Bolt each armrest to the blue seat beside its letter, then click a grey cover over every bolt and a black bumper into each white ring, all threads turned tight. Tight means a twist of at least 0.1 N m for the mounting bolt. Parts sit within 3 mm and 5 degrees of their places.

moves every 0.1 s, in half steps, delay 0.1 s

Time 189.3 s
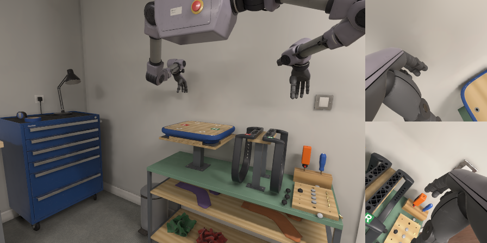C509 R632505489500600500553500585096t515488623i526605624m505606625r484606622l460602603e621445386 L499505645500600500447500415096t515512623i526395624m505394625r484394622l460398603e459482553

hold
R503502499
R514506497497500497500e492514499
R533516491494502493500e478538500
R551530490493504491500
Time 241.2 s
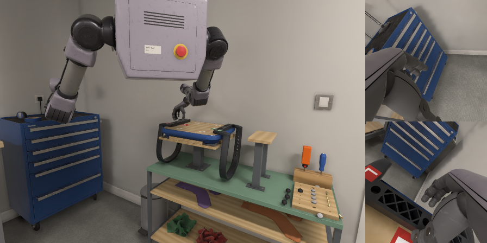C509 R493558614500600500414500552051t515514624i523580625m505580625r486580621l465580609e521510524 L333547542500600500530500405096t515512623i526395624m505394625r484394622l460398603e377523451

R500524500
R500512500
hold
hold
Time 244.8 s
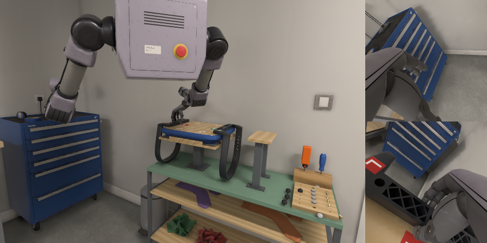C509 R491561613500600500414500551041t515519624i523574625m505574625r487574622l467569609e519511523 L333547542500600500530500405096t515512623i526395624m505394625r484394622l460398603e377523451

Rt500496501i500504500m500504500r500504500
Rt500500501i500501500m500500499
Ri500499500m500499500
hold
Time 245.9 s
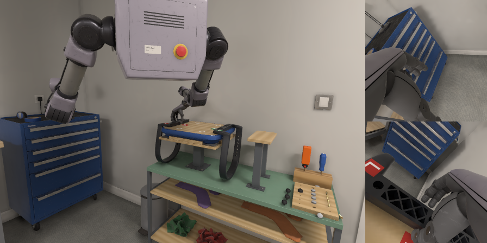C509 R491559613500600500414500551050t515514625i523579625m505579625r486579622l465579609e519511523 L333547542500600500530500405096t515512623i526395624m505394625r484394622l460398603e377523451

R500452500
R500474500
hold
hold
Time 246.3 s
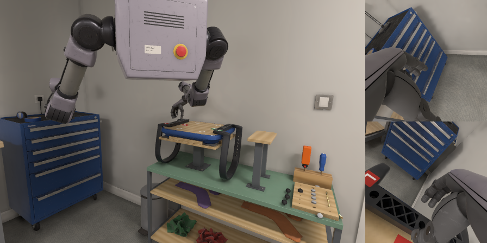C509 R491552613500600500414500551050t515514625i523579625m505579625r486579622l465579609e520511524 L333547542500600500530500405096t515512623i526395624m505394625r484394622l460398603e377523451

hold
R502510501t500499500i500501500m500501500l500501500
R504522501
R504532501
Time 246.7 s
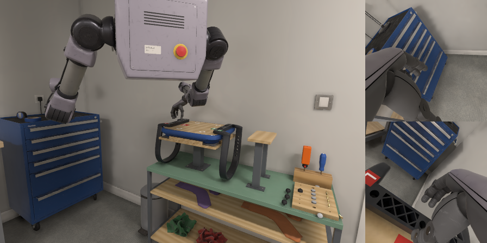C509 R491554613500600500414500551051t515514625i523580625m505580625r486579622l465580609e520511524 L333547542500600500530500405096t515512623i526395624m505394625r484394622l460398603e377523451

R502534501
R500532500
R500524500
R500512500
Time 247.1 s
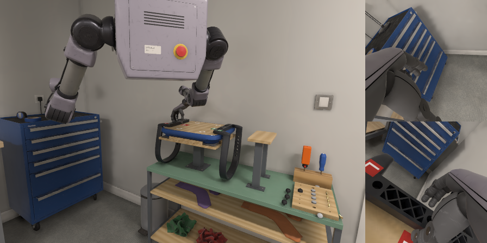C509 R491560613500600500414500551052t515514625i523580625m505580625r486579622l465580609e520511523 L333547542500600500530500405096t515512623i526395624m505394625r484394622l460398603e377523451

R500504500
hold
Rt500502500i500498500m500498500r500498500l500499500
Rt500506500i500495500m500494500r500494500l501495500
Rt500509500i499492500m500491500r501491500l502492500
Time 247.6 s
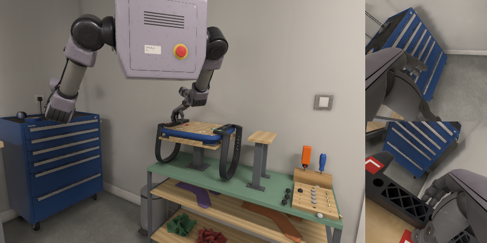C509 R491561613500600500414500551048t515515625i523578625m505578625r487577622l465579609e520511523 L333547542500600500530500405096t515512623i526395624m505394625r484394622l460398603e377523451

Rt500511500i499490500m500490500r501490500l502490500
Rt500511500i499489500m500489500r501489500l502490500
Rt500500499m500498500r500499499
Rt502519495i500493498m500496498r500496499l501497500
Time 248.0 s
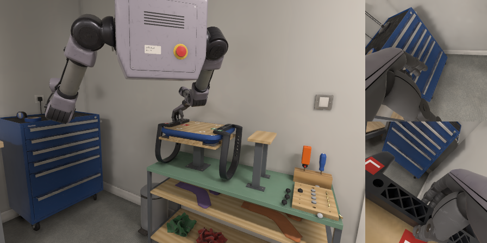C509 R491561613500600500414500551035t514519625i522569626m505569626r487569623l468567610e520511523 L333546542500600500530500405096t515512623i526395624m505394625r484394622l460398603e377523451

Rt504539485i499486494m500493496r500494498
Rt507551476i498478491m500489495
Rt506548477m500487495r501493498
Ri498474491m500485495r501492498l500499500
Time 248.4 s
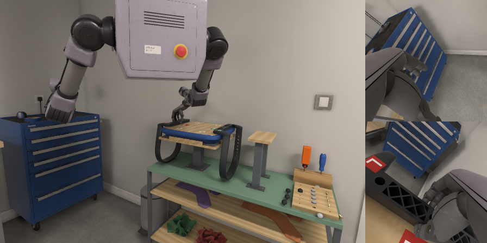C509 R491561613500600500414500551032t515524624i523570625m505570625r487570622l468566610e520511523 L333547542500600500530500405096t515512623i526395624m505394625r484394622l460398603e377523451

hold
hold
hold
hold
R498500499
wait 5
R498500499
R496502500
hold
R498502499499498502500
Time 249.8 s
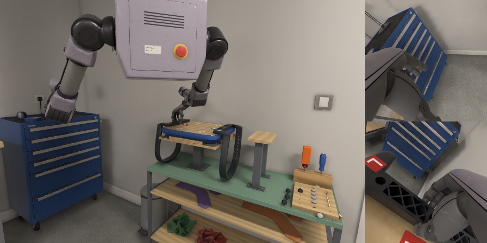C509 R491561613500600500414500551032t515524624i523570625m505570625r487570622l468565609e519511523 L333547542500600500530500405096t515512623i526395624m505394625r484394622l460398603e377523451

hold
hold
R498500499500498500500
R499500497
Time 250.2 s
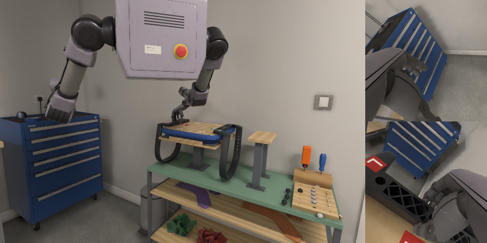C509 R491561613500600500414500550032t515524624i523570625m505570625r487570622l468565609e520511524 L333547542500600500530500405096t515512623i526395624m505394625r484394622l460398603e377523451

R499500497500498500500
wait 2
Rt502526492i499486496m500492497r500495499
Rt501500500i500499500m500499500r500499500
Rt500499500i500501500m500501500r500501500l500501500
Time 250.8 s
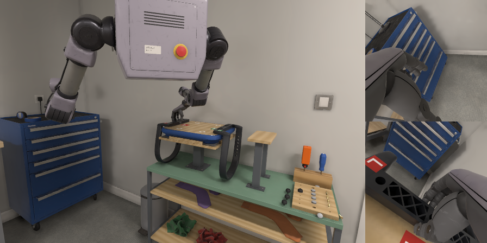C509 R491561613500600500413500549032t515523624i523570625m505570625r487570622l468565609e520511523 L333547542500600500530500405096t515512623i526395624m505394625r484394622l460398603e377523451

hold
Rt500501500i500501500m500502500r500502500l500502500
Ri500501500r500502500l500502500
Rt500497499i500505500m500505500r500505500l499505500
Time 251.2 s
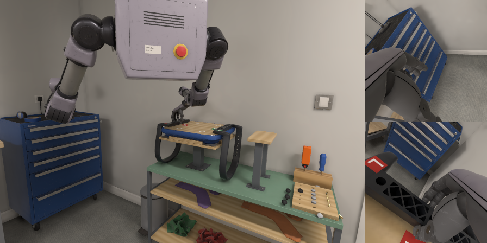C509 R491561613500600500413500549037t515520624i523572625m505572626r487571622l468567610e520511524 L333547542500600500530500405096t515512623i526395624m505394625r484394622l460398603e377523451

Rt500493499i501508500m500507500r499507500l498511500
Rt500491500i501508500m500507500r499507499l498511500
Rt500496501i500504500m500504500
Rt500500501i500501500m500501500
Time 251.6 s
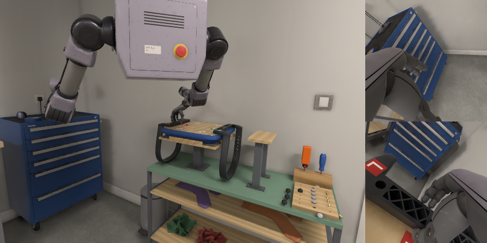C509 R491561613500600500413500549052t515513624i523580625m505579626r486578622l466578610e520511524 L333547542500600500530500405096t515512623i526395624m505394625r484394622l460398603e377523451

Ri500498500
Rt500502500
Rr500499500
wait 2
R500496500
R500490500
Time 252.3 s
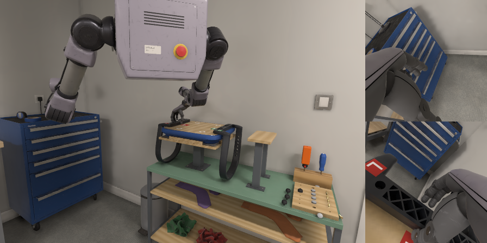C509 R491561613500600500413500549050t515514625i523579625m505579626r486579621l465579610e520511524 L333547542500600500530500405096t515512623i526395624m505394625r484394622l460398603e377523451

R502474501
R502452501
R499452502
R500474500
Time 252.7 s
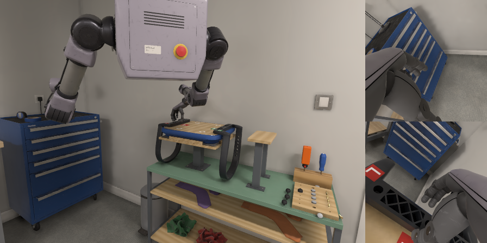C509 R491553613500600500413500549050t515514625i523579625m505579626r486579621l465579610e520510524 L333547542500600500530500405096t515512623i526395624m505394625r484394622l460398603e377523451

hold
R500500500
hold
hold
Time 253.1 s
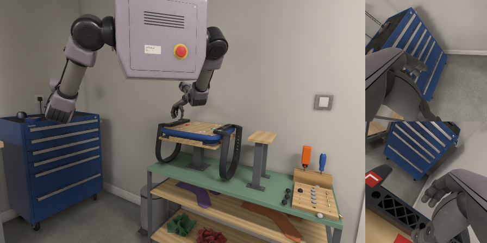C509 R491552613500600500413500549050t515514625i523579625m505579626r486579621l465579610e520510524 L333547542500600500530500405096t515512623i526395624m505394625r484394622l460398603e377523451

hold
R504510500500504500500t500499500i500501500r500501500l500501500
R506520500500506500500
R506530500500506500500l500501500
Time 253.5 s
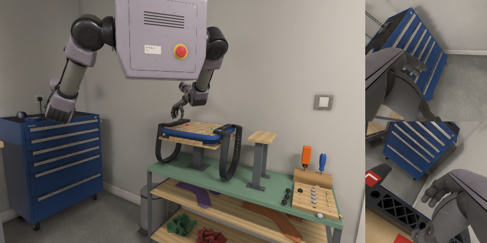C509 R491554613500600500414500551050t515514625i523579625m505579626r486579621l465580610e520511523 L333547542500600500530500405096t515512623i526395624m505394625r484394622l460398603e377523451

R506534500
R504532501
R502526501
R498514499
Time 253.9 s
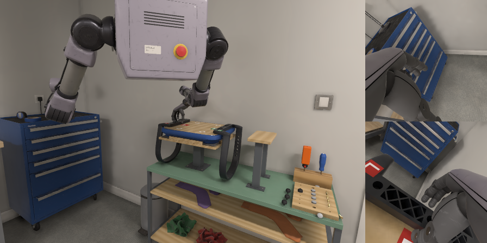C509 R492560613500600500415500552051t515514625i523579625m505579626r486580621l465580610e520511523 L333547542500600500530500405096t515512623i526395624m505394625r484394622l460398603e377523451

hold
R500500500
Rt500502500i500498500m500498500r500499500l500499500
Rt500506500i500495500m500494500r500495500l501496500
Rt500509500i499492500m500491500r501492500l502493500
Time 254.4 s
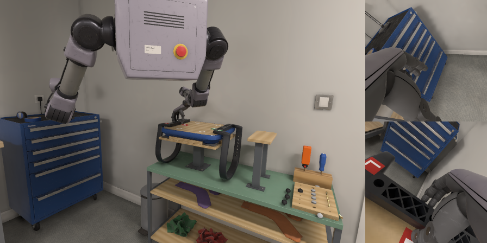C509 R492561613500600500415500552049t515515625i523579625m505578626r486579621l465579610e520512523 L333547542500600500530500405096t515512623i526395624m505394625r484394622l460398603e377523451

Rt500511500i499490500m500489500r501489500l502491500
Rt500511500i499489500m500489500r501489500l502490500
Rt500501499i500497500m500499499r501494500
Rt502520494i499492497m500496497r500498499
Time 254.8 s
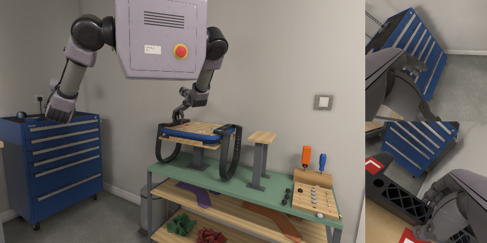C509 R492561613500600500415500552034t514520625i522569626m505569627r487569622l467568610e520512523 L332546542500600500530500405096t515512623i526395624m505394625r484394622l460398603e377523451

Rt504539485i499484494m500491495r500495499
Rt506549477i498477491m500487495r500493498
Rm500486495r500493498
Ri498474491m500484495r501492498l500498500
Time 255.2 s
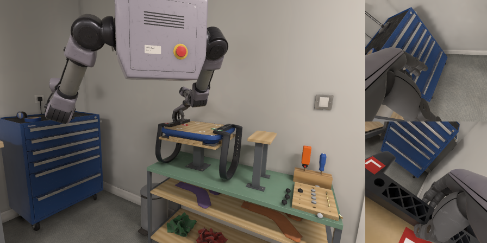C509 R492561613500600500415500552032t515524624i523570625m505570625r487570622l468566610e520512523 L333547542500600500530500405096t515512623i526395624m505394625r484394622l460398603e377523451

hold
hold
R492500499t506547477m500484494
R488500498500498500500
R488500498
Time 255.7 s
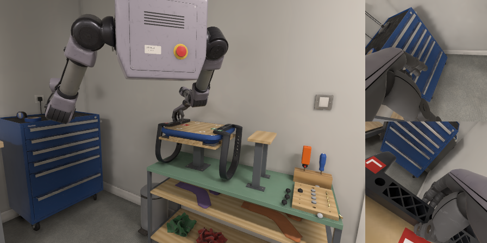C509 R491560613500600500415500552032t515524624i523570625m505570626r487570622l468565610e520512523 L333547542500600500530500405096t515512623i526395624m505394625r484394622l460398603e377523451

hold
hold
hold
R500500500500498500500
R502500501500496500500
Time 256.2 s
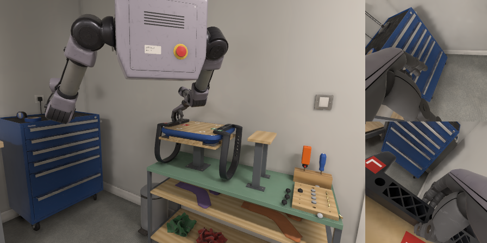C509 R491561613500600500414500551032t515524624i523570625m505570626r487570622l468565610e519511523 L333547542500600500530500405096t515512623i526395624m505394625r484394622l460398603e377523451

hold
R500500500
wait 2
Rt503526492i499486496m500492497r500496499
Rt501500500i500499500m500499500r500499500
Rt500499500i500501500m500501500r500501500l500501500
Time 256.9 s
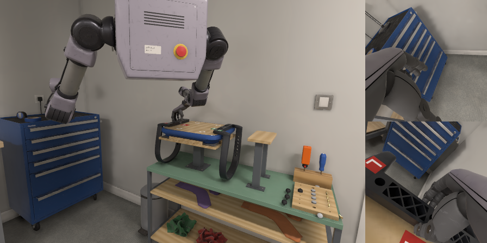C509 R491561613500600500414500550033t515522624i523570625m505570626r487570622l468565610e520511523 L333547542500600500530500405096t515512623i526395624m505394625r484394622l460398603e377523451

hold
Rt500501500i500501500m500502500r500502500l500502500
Ri500501500r500502500l500502500
Rt500497499i500505500m500505500r500505500l499505500
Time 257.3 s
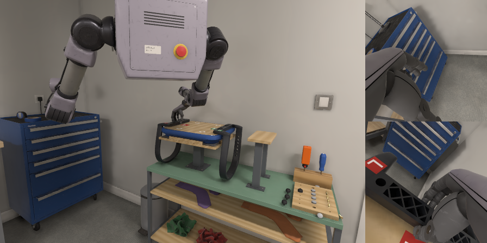C509 R491561613500600500414500550037t514520625i523572625m505572626r487572622l468566610e519511523 L333547542500600500530500405096t515512623i526395624m505394625r484394622l460398603e377523451

Rt501493499i501508500m500507500r499507500l498510500
Rt501492500i501508500m500507500r499508500l497512500
Rt500496501i500504500r500504500
Rt500500501i500501500m500501500r500501500
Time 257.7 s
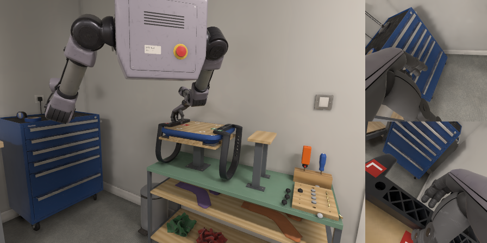C509 R491561613500600500414500550053t515513624i524580625m505580626r486580622l465578610e519511523 L333547542500600500530500405096t515512623i526395624m505394625r484394622l460398603e377523451

Rt500502500i500499500
hold
Ri500499500
Ri500499500
hold
R500496500
R500488500
R500474500
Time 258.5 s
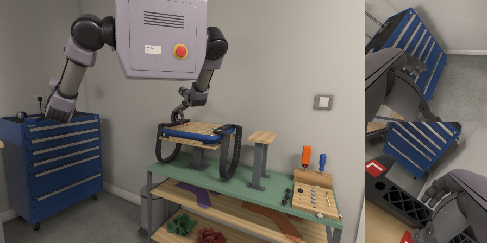C509 R491560613500600500414500550050t515515624i523579625m505580626r486580622l465579610e520511523 L333547542500600500530500405096t515512623i526395624m505394625r484394622l460398603e377523451

R500454500
R500452500
R500472500
hold
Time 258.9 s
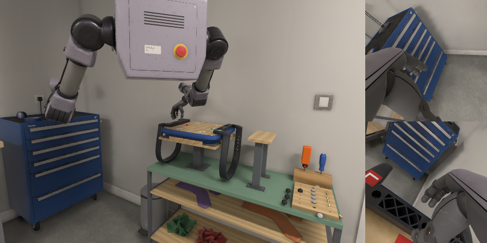C509 R491552613500600500414500550050t515515624i523579625m505580626r486580622l465579610e520511524 L333546542500600500530500405096t515512623i526395624m505394625r484394622l460398603e377523451

hold
R506510502501500503500t500499500i500501500r500501500l500501500
R510520502502500505500
R510532502
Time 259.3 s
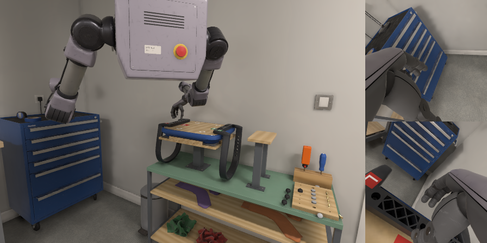C509 R491553613499600501414499550050t515514624i523579625m505580626r486580622l465580610e521511523 L332546542500600500530500405096t515512623i526395624m505394625r484394622l460398603e377523451

R506536500501500503500
R502532501
R500524500
R500514500
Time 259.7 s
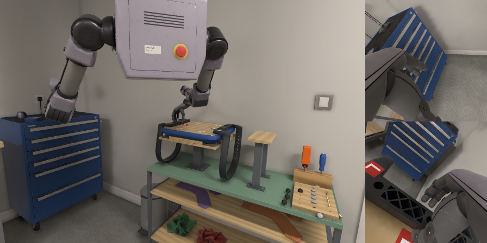C509 R492560613497600501414497550051t515514624i523580625m505580626r486580622l465580610e522512523 L333547542500600500530500405096t515512623i526395624m505394625r484394622l460398603e377523451

hold
hold
Rt500502500i500498500m500497499r500498500
Rt500505500i500495500m500494499r500494500l501496500
Rt500509500i499492500m500491500r501491500l501493500
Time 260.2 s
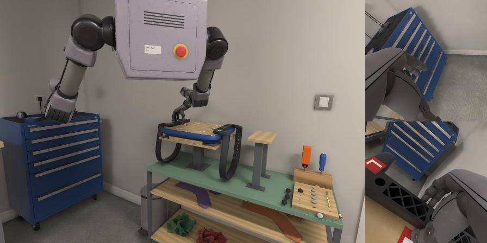C509 R492561613497600501414497550049t515515624i523579625m505578625r486579622l465580610e522512523 L333547542500600500530500405096t515512623i526395624m505394625r484394622l460398603e377523451

Rt500511500i499490500m500490500r501490500l502490500
Rt500511500i499489500m500489500r501489500l502490500
Rt500499500i499494500m500499500r501494500
Rt502518495i499492497m500496498r500496499
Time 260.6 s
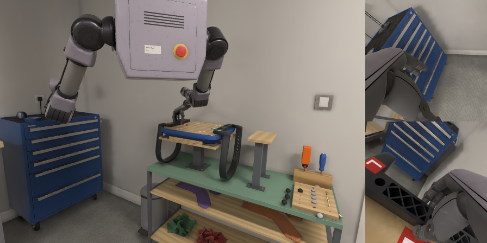C509 R492561614497600501414497550034t515521625i523570626m505570626r487569623l467569610e522512523 L332546542500600500530500405096t515512623i526395624m505394625r484394622l460398603e377523451

Rt504537486i499484494m500492496r500494498
Rt506550476i498477491m500488495r501492498
Rt506547478r501492498
Rt506547477i498473490m500485494l501497500
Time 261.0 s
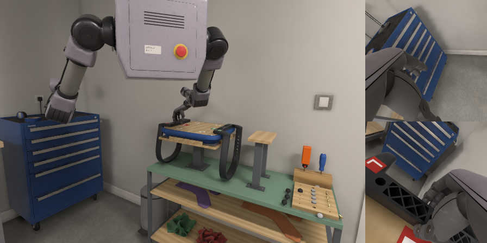C509 R493561614497600501414497550032t515523624i523570625m505570625r487569622l468567610e522512523 L333547542500600500530500405096t515512623i526395624m505394625r484394622l460398603e377523451

Rr501491497
hold
Rm500485495
R496502500
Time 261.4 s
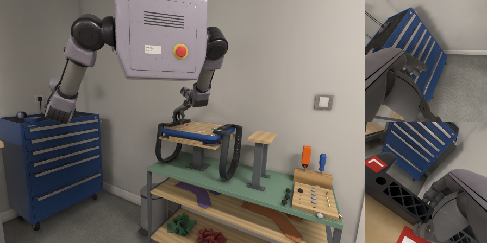C509 R493561613497600501414497550032t515523624i523570625m505570625r487569622l468564610e522512523 L333547542500600500530500405096t515512623i526395624m505394625r484394622l460398603e377523451

R494502500501498503500
R490502498
R491502496501498503500
hold
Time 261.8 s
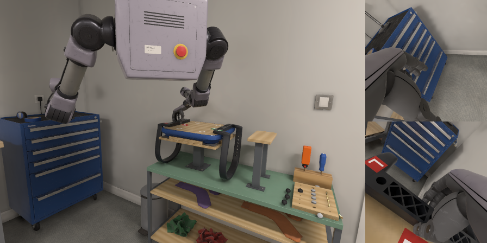C509 R491561613496600502413496549032t516523624i523570625m505569625r487569622l468564610e521512523 L333547542500600500530500405096t515512623i526395624m505394625r484394622l460398603e377523451

R494500498
hold
hold
hold
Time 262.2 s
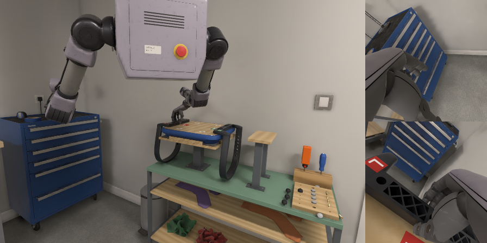C509 R491561613496600502413496549032t516523624i523570625m505570625r487569622l468564610e521512523 L333547542500600500530500405096t515512623i526395624m505394625r484394622l460398603e377523451

R497500501501496503500
R499502502
hold
R500500500502498501500
Rt504547477r500493498l500501500
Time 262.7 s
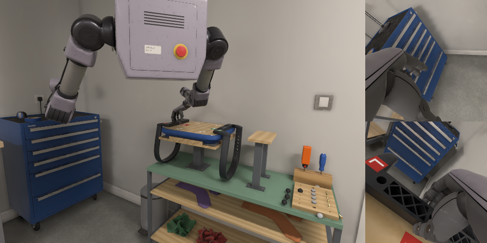C509 R490561613495600502412495548031t516524624i523570625m505570625r487569622l468564610e521512523 L333547542500600500530500405096t515512623i526395624m505394625r484394622l460398603e377523451

R500500500499498502500
hold
hold
hold
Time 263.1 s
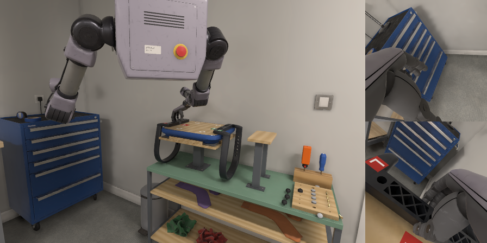C509 R490561613495600502412495547031t516524624i523570625m505570625r487569622l468564610e521511524 L333547542500600500530500405096t515512623i526395624m505394625r484394622l460398603e377523451

R500502500502498501500
R502502501
R502500501500496500500
R503500499
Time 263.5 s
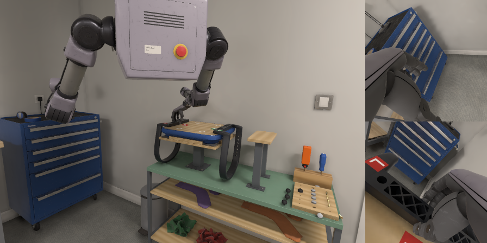C509 R491561613495600502411495546031t516524624i523570625m505570625r487569622l468564610e521511524 L333547542500600500530500405096t515512623i526395624m505394625r484394622l460398603e377523451

hold
Rt503546477
hold
hold
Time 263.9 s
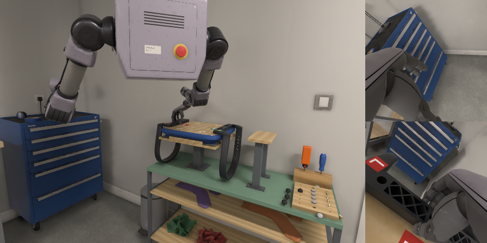C509 R491561613496600502411495546032t516524624i523570625m505570625r487569622l468565610e521511524 L333547542500600500530500405096t515512623i526395624m505394625r484394622l460398603e377523451

hold
R497502501501500503500
hold
hold
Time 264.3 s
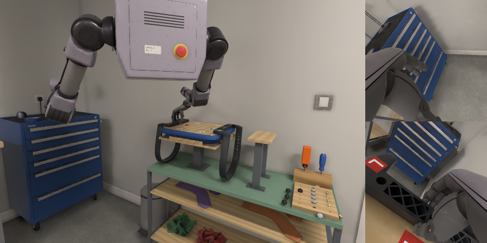C509 R491561613495600502411494546032t515524624i523570625m505570626r487569622l468565610e522511524 L333547542500600500530500405096t515512623i526395624m505394625r484394622l460398603e377523451

hold
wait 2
R501500498501500503500
R501500498501502503500
hold
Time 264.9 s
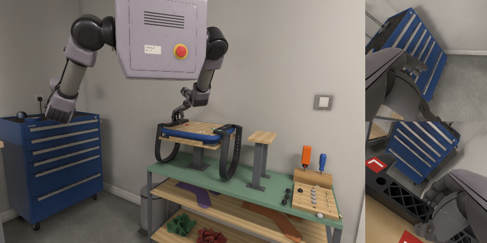C509 R491561613494600502412494547032t515524624i523570625m505570626r487570622l468565610e522512523 L333547542500600500530500405096t515512623i526395624m505394625r484394622l460398603e377523451

R499500497500502500500
hold
hold
hold
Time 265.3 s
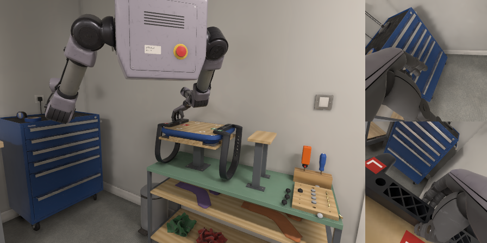C509 R491561613495600502412494548032t514524624i523570625m505570626r487570622l468565610e522512523 L333547542500600500530500405096t515512623i526395624m505394625r484394622l460398603e377523451

R499500502501502503500
hold
R500500500502504501500t506546478i498474491m500484494l500498499
R500500500502504501500
Rl500496499
